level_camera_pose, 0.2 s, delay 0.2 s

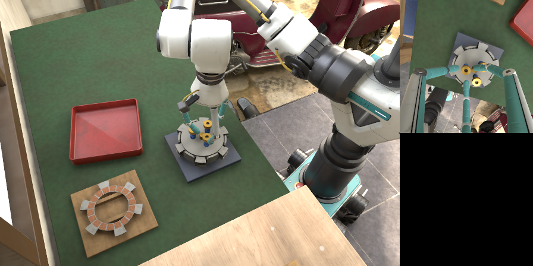R 30 669 490, 0 100 0, -27 0 96, 38, tips 0 -26 199, 22 13 200, -22 13 200. Camera 787, 1 81 59, 100 -2 0
R508667372500600500473500596038t500500500i500500500m500500500

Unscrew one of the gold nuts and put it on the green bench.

R508667372500600501473500596035t500502500i499499500m501499500
